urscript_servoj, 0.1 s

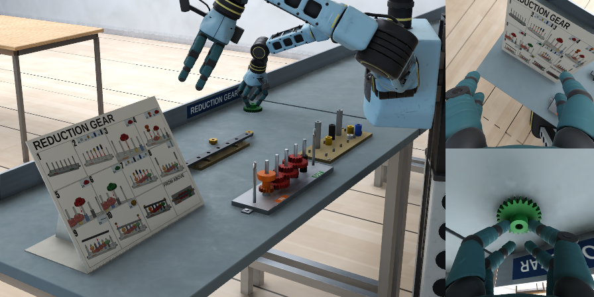R joints 94 68 -121 56 92 -54 -43, 508 -645 32, 20 -27 -94, 82 57 1, 22, tips 19 -20 131, 19 19 131, -19 15 131, -19 -14 131. L joints -8 112 34 89 -76 87 -72, 487 464 402, 47 6 -88, 13 -99 0, 112, tips 19 66 131, 19 -66 131, -19 -66 131, -19 66 131. Torso joints 702. Base. Camera 204 1826 733, 15 -93 -34, -99 -16 0
servoj([1.6382, 1.1915, -2.1096, 0.9823, 1.6068, -0.9341, -0.7517]) # right
rq_move(204) # right
set_thumb([0.019, -0.020, 0.131]) # right
set_index([0.019, 0.019, 0.131]) # right
set_middle([-0.019, 0.015, 0.131]) # right
set_ring([-0.019, -0.014, 0.131]) # right
servoj([-0.1363, 1.9543, 0.5940, 1.5577, -1.3228, 1.5235, -1.2492]) # left
rq_move(0) # left
set_thumb([0.019, 0.066, 0.131]) # left
set_index([0.019, -0.066, 0.131]) # left
set_middle([-0.019, -0.066, 0.131]) # left
set_ring([-0.019, 0.066, 0.131]) # left
set_torso([0.702])
set_base([0.000, 0.000, 0.0000])

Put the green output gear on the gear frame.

servoj([1.6679, 1.2074, -2.1050, 1.0048, 1.5874, -0.9614, -0.7470]) # right
rq_move(247) # right
set_thumb([0.019, -0.003, 0.125]) # right
set_index([0.019, -0.005, 0.120]) # right
set_middle([-0.019, -0.005, 0.121]) # right
set_ring([-0.019, 0.007, 0.121]) # right
servoj([-0.1352, 1.9532, 0.5938, 1.5583, -1.3234, 1.5241, -1.2492]) # left
